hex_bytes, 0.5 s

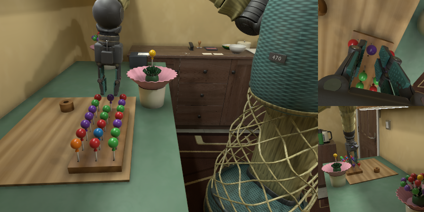R -161 264 629, -7 100 -3, 100 7 6, 29. Camera 380, 1 46 89, 100 -2 0

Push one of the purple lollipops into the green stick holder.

8068098F98087E8801BDB
